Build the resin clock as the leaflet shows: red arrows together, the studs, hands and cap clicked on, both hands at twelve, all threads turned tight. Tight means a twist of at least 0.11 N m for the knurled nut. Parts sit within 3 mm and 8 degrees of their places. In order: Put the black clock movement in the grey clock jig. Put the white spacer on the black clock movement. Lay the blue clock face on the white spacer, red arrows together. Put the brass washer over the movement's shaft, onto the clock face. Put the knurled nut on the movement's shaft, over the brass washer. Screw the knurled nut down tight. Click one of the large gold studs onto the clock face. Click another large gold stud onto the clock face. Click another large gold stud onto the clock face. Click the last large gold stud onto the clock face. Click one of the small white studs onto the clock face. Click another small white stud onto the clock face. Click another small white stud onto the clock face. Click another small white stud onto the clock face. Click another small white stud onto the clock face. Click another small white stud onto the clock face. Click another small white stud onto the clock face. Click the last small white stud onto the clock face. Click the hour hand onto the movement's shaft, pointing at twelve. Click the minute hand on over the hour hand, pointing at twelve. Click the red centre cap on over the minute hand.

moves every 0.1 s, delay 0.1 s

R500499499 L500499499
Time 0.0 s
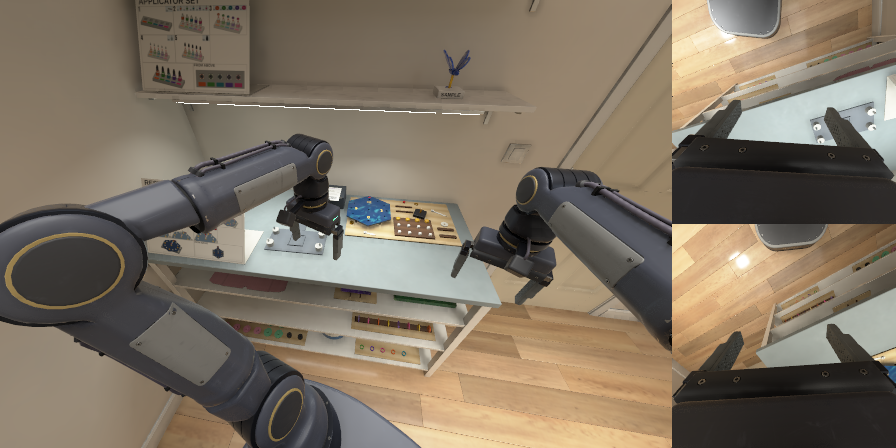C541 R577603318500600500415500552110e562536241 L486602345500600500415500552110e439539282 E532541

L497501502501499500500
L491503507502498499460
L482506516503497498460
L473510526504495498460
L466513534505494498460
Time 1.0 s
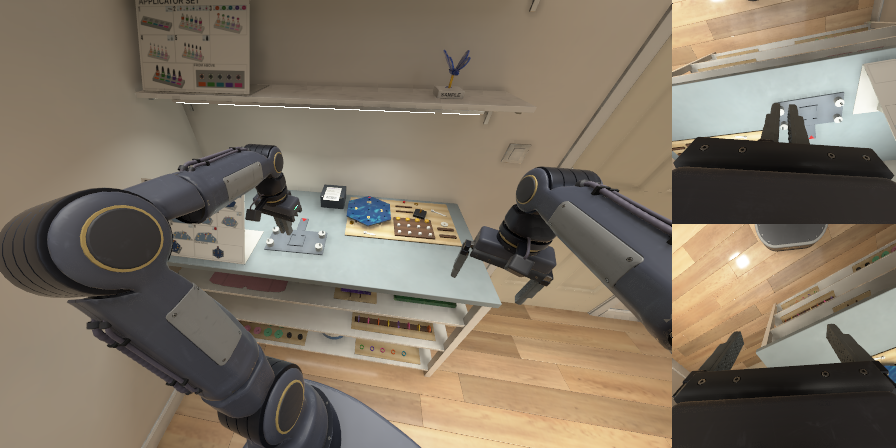C541 R577603318500600500415500552110e562537242 L461612371506599514408501538003e442539286 E532541

L462514537507493498500
L462514538507493498500
L461514539508493499500
L462514539508493499500
L463513537507493498500
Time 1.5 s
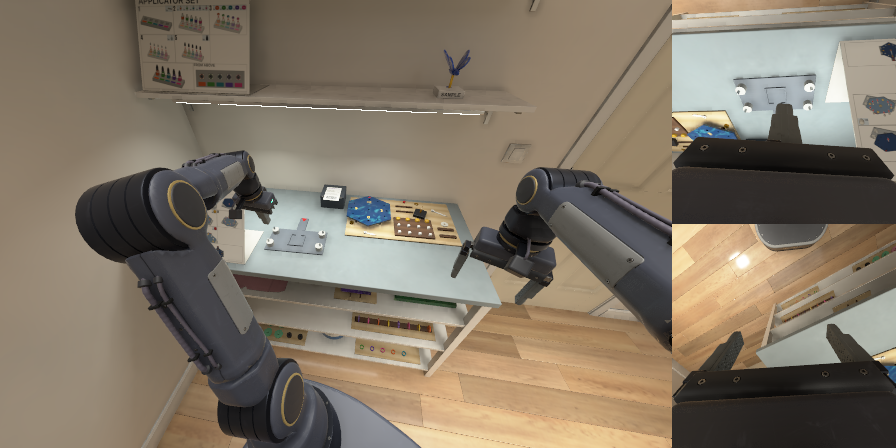C541 R577603318500600500415500552110e562536241 L438621394507596528403500525000e446542303 E532541

L462513537507493498500
L466516534507494499500
L474520527506495499500
L484524517504496499500
L493527507
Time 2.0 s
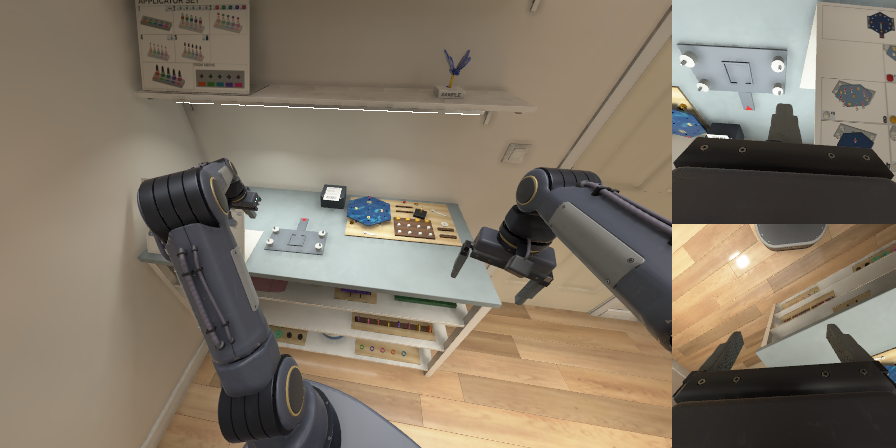C541 R577603318500600500415500552110e562536241 L422631410506592538401500515000e444550318 E532541

L499524501
L501517499
L501509498
L501502499
hold
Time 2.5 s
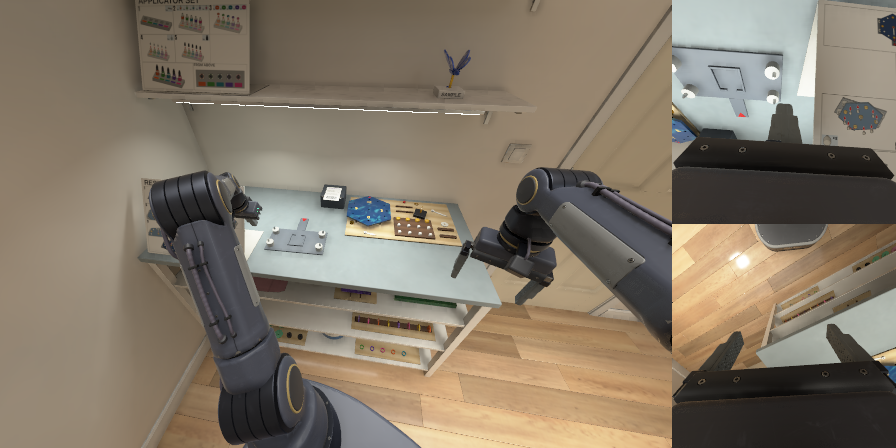C541 R577603318500600500415500552110e562536241 L421639410506592538401500514000e443553321 E532541

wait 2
L500499498
L499499498
L496499499
L492498500
L488498501
L485499501
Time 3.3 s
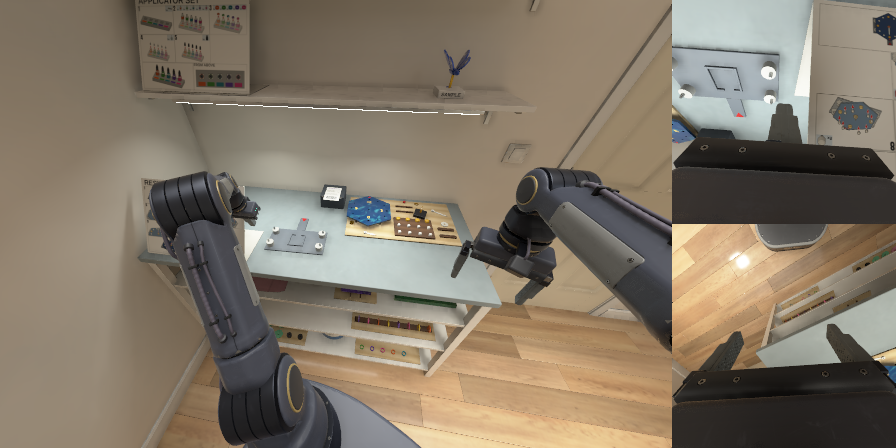C541 R577603318500600500415500552110e562536241 L419639411506592538401500514000e442553321 E532541

L486500501
L488499500
L489498500
L490498500
L490499500
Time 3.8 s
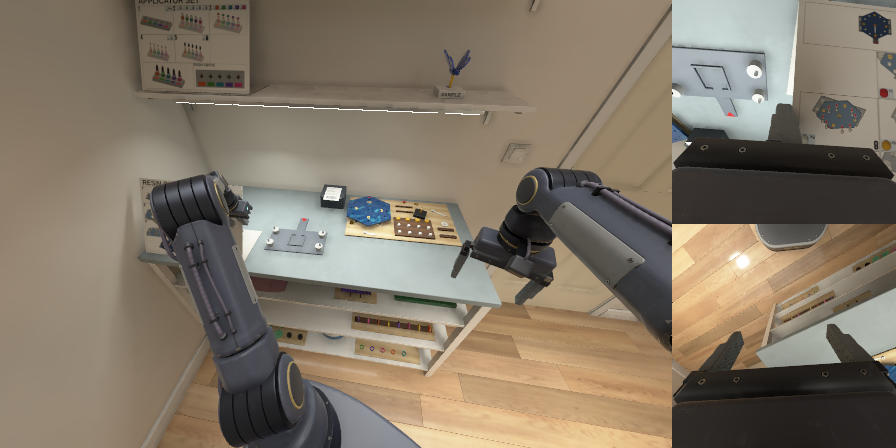C541 R577603318500600500415500552110e562536241 L412640412506592538401500514000e440556323 E532541

L490499500
L491499500
L492499500
L496499500
hold
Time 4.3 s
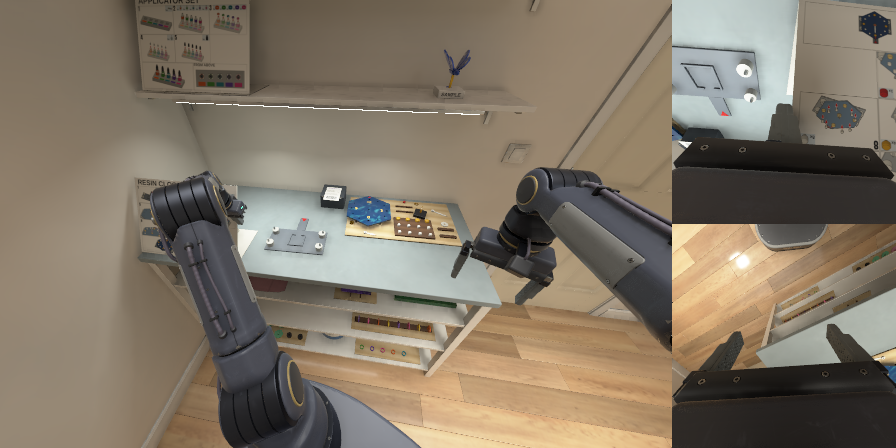C541 R577603318500600500415500552110e562536241 L407640412506592538401500514000e438558324 E532541

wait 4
L500498497
hold
hold
L501498499
hold
hold
L505499498
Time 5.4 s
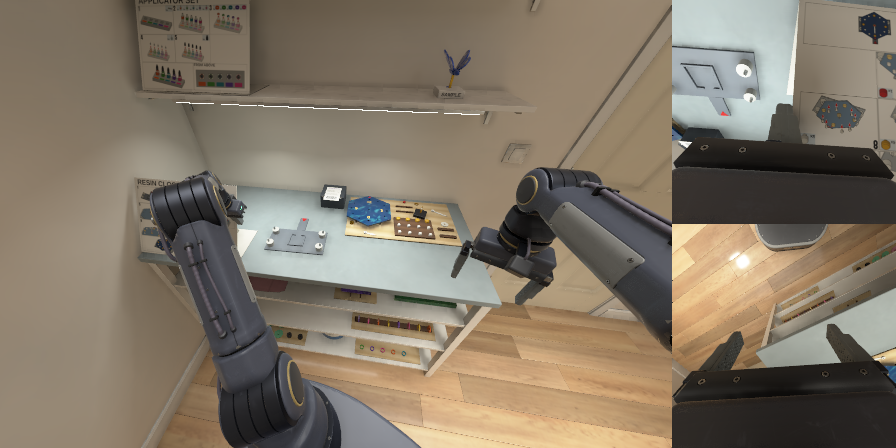C541 R577603318500600500415500552110e562536241 L407639412506592538401500514000e438557324 E532541

L510499497
L517498495
L522497492
L524496484499500500500
L522492474497499501500
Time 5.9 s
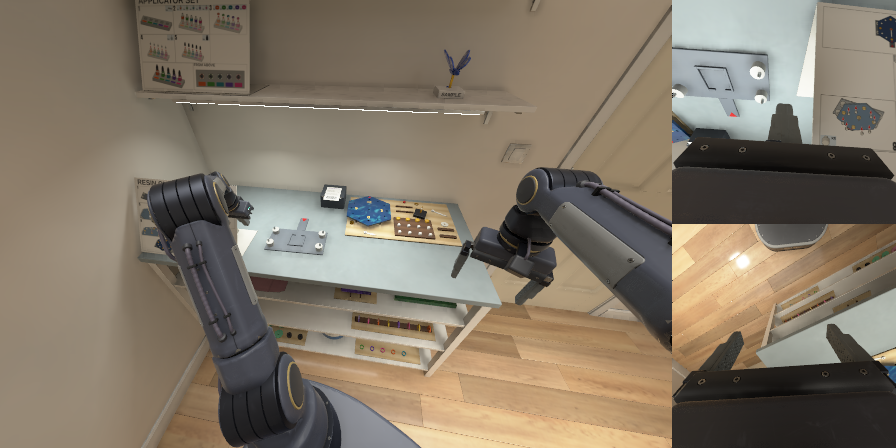C541 R577603318500600500415500552110e562536241 L415639410506592538401500514000e440554322 E532541

L519488460495499501500
L517486451494499501500
L515485447494498500500
L515485445493498500500
L515485445493499501500
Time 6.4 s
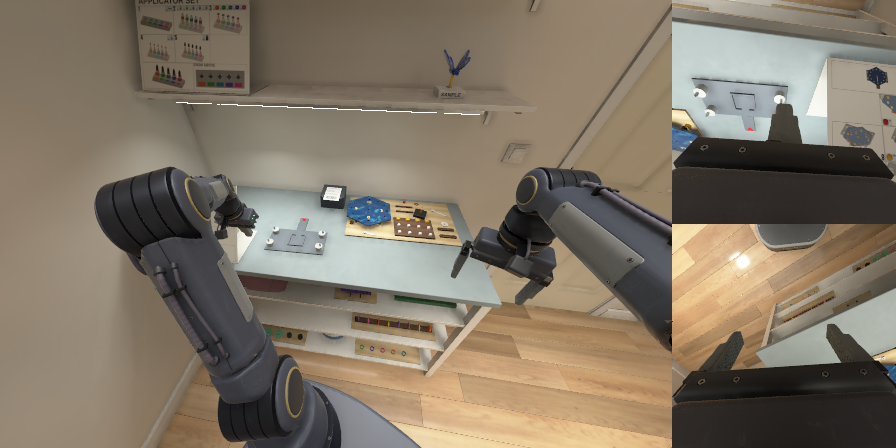C541 R577603318500600500415500552110e562536241 L425633387504595530401500512000e444543305 E532541

L516484444492499501500
L516484446492498501500
L515484445492498501500
L515484445493499500500
L516484444493499500500
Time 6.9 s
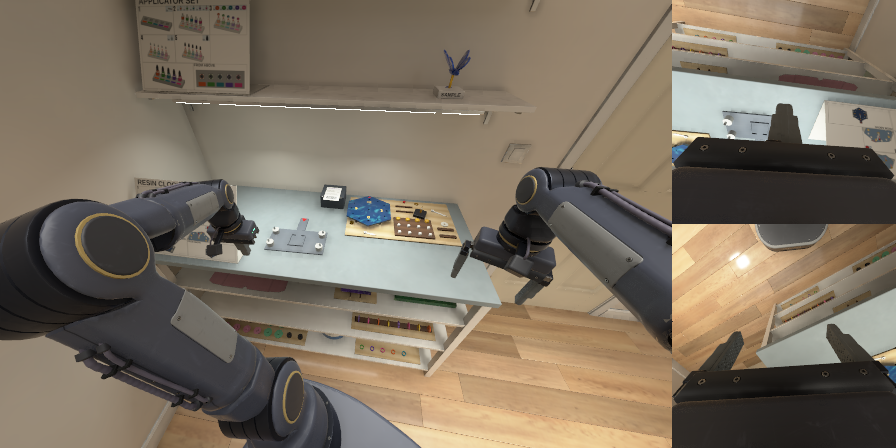C541 R577603318500600500415500552110e562537242 L433625359501598518400500509000e442538279 E532541

L516484445492498500500
L515484446492498500500
L515484446492498501500
L514485448493499501500
L512488457494499500500
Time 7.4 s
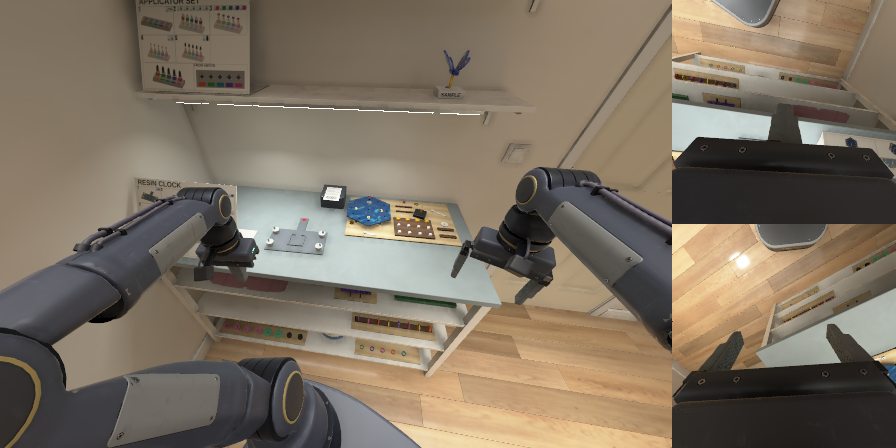C541 R577603318500600500415500552110e562537242 L441617331500600506400500506000e441541253 E532541

L509491469495499500500
L505495484
hold
L500499499
L500499499
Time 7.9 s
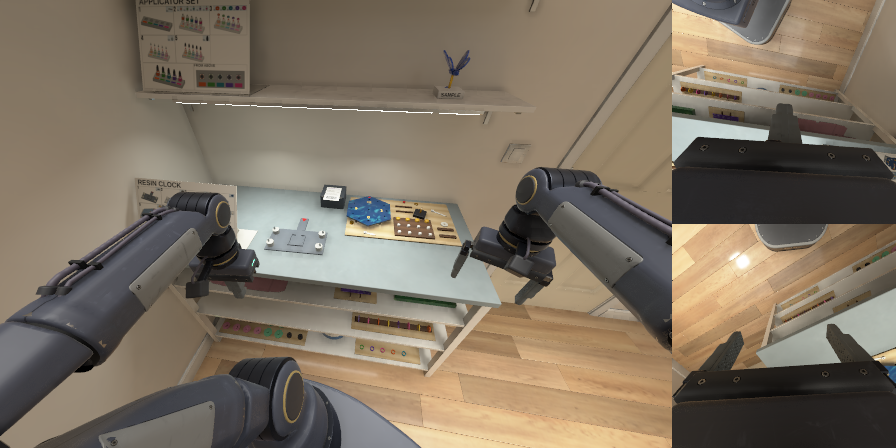C541 R577603318500600500415500552110e562537242 L444614320500600500400500505000e442544242 E532541

B501500501
B508501507
B519503518
B532506530
B543509539
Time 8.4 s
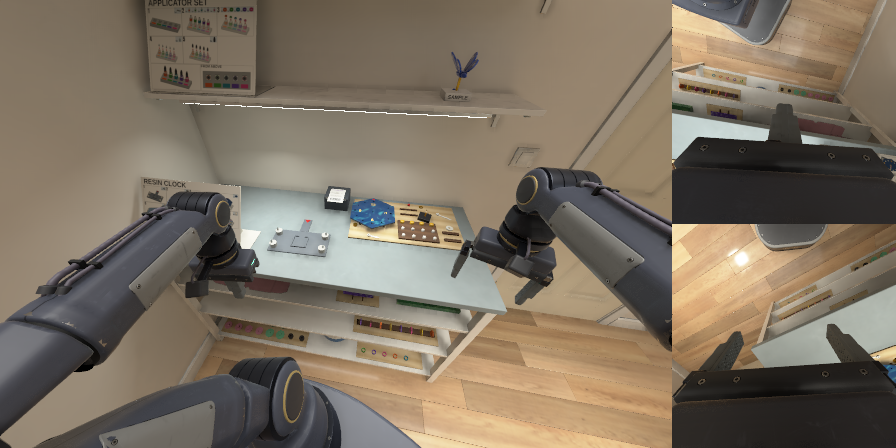C541 R577603318500600500415500552110e562537241 L445614320500600501400500505000e442544242 E532541

B552511548
B558512555
B562513559
B564514560
B562514558
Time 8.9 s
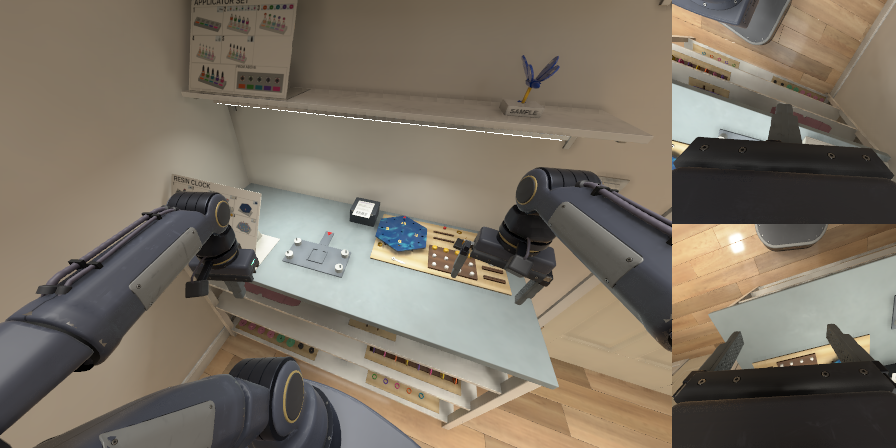C541 R577603318500600500415500552110e561537238 L444614320500600500400500505000e440544241 E532541

B557513553
B549510546
B539507536
B528505527
B515503514
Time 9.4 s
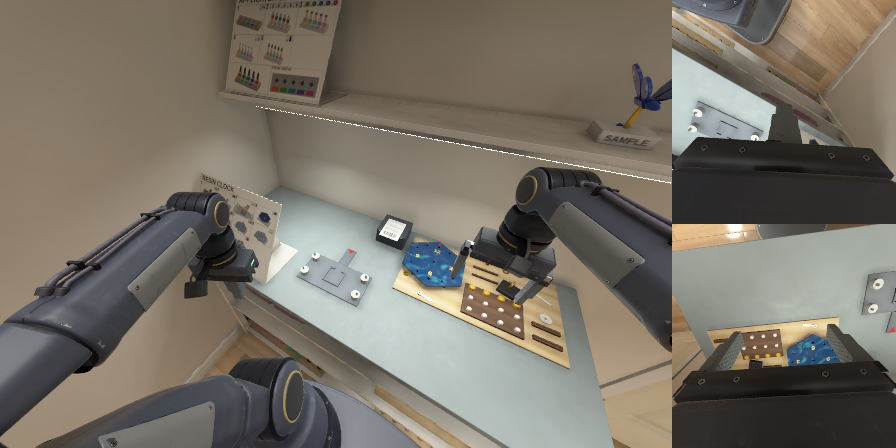C541 R576603318500600500415500552110e561536239 L444614319500600500400500505000e441544240 E532541

hold
hold
hold
hold
hold
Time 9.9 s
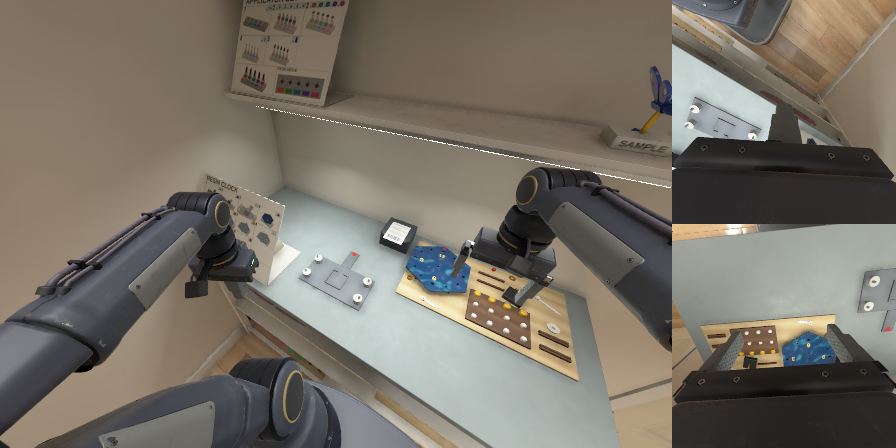C541 R577603318500600500415500552110e562536242 L444614320500600500400500505000e442544242 E532541

hold
hold
R506503502500501500500
R514508505501502499460
R526516511502503499460
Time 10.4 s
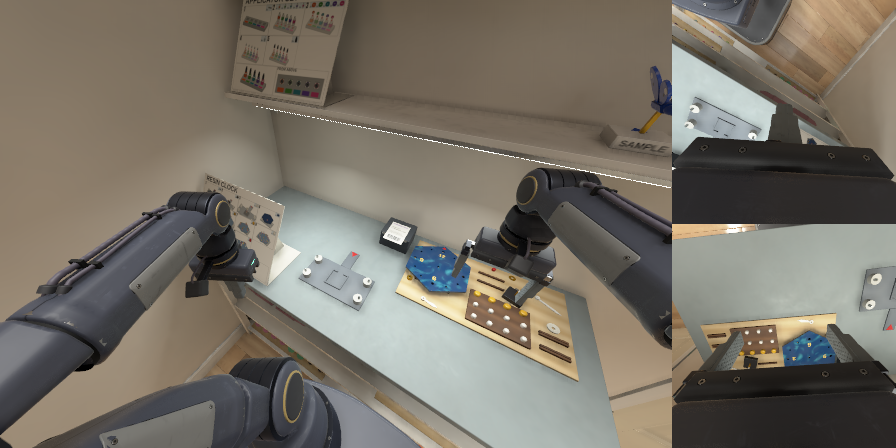C541 R578604319500600500415500553110e562537243 L444614320500600500400500505000e442544242 E532541

R536523516503504498460
R543527519503505498500
R544527520503506498466
R544527520503506498500
R546528520503506497500
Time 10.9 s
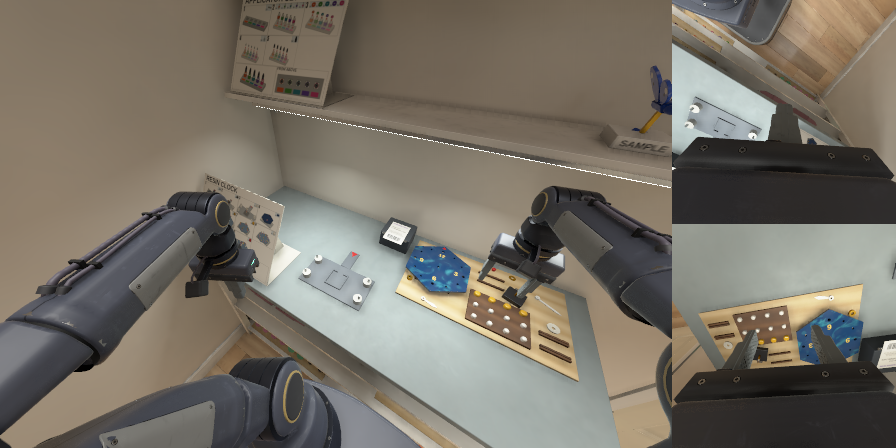C541 R599617329503600504420500561070e566541254 L444614320500600500400500505000e442544242 E532541

R545527519504505497500
R544527519504505497500
R543527519503506498500
R544527520503506498500
R545527520503505497500
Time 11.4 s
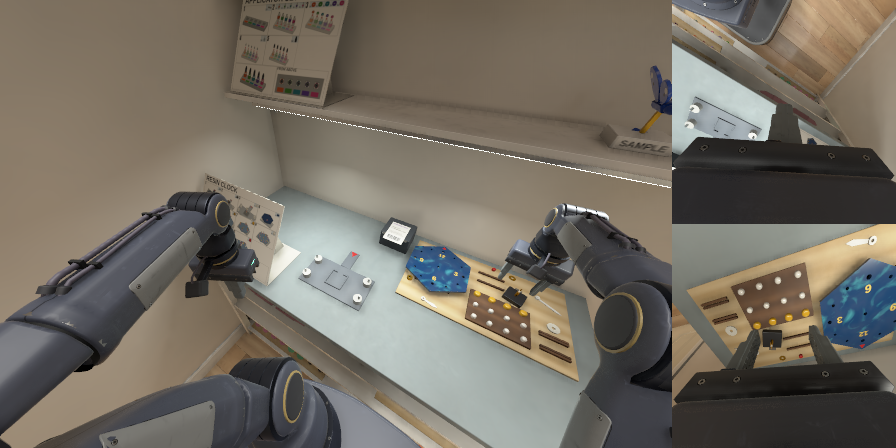C541 R622632340508599508427500569064e576552270 L444614320500600500400500505000e442544242 E532541

R545527519503505497500
R544528520503506497500
R543527519503506497500
R536522516503505497500
R529517513503503498500
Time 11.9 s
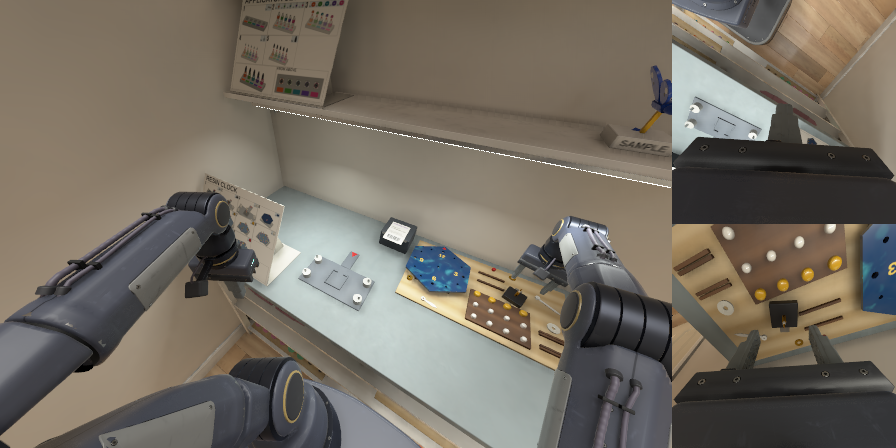C541 R646647350514598511435501576064e589572282 L444614320500600500400500505000e442544242 E532541

R516508507502502499500
R506503502
hold
hold
hold
hold
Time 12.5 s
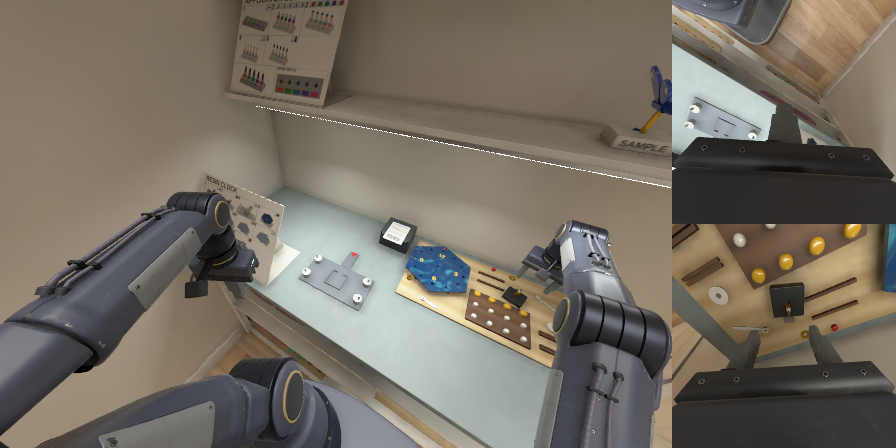C541 R652651353515598513437500577064e594582285 L444614320500600500400500505000e442544242 E532541

hold
hold
R499498499
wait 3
R499506499
R497514500
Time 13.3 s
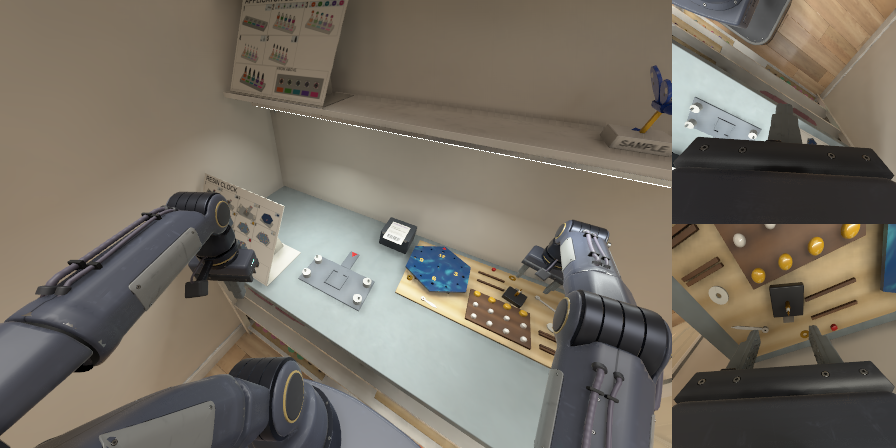C541 R652651353515598513437500577064e594581285 L444614320500600500400500505000e442544242 E532541

R495522501
R494527501500500499500
R494528500
R496524500
R498519500
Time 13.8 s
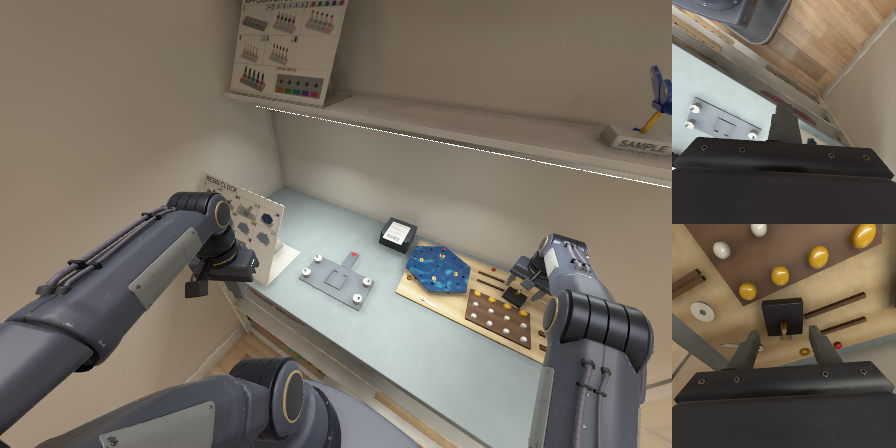C541 R649664354516598512437501577064e593584287 L444614320500600500400500505000e442544242 E532541

R500515499e498508505
R500510499
R499505499
hold
hold
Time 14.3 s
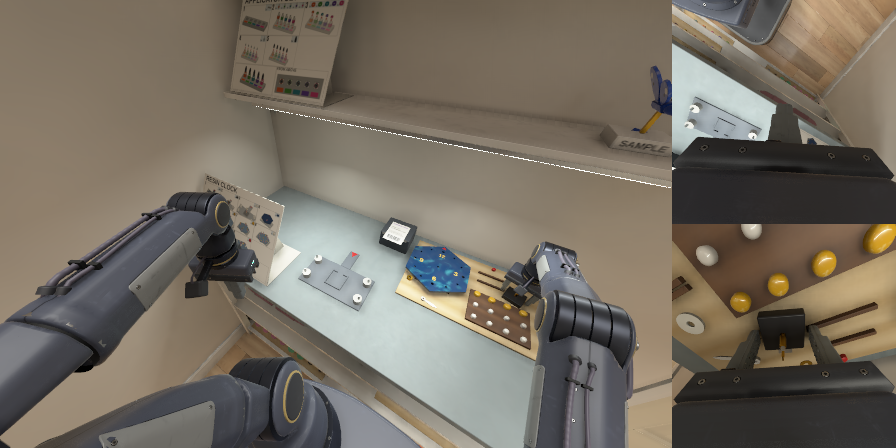C541 R649670354516598512437500577064e593587289 L444614320500600500400500505000e442544242 E532541

hold
R500500499500500500460
R500500499500500500460
R500500499500500500460
hold
R500500499500500500460
R500500499500500500490
R500500499500500500490
R500500499500500500490
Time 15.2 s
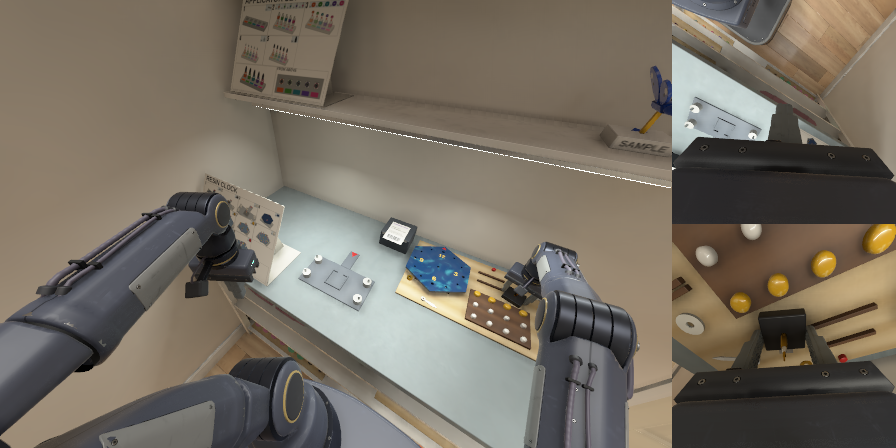C541 R649670354516598513437500577055e593587289 L444614320500600500400500505000e442544242 E532541

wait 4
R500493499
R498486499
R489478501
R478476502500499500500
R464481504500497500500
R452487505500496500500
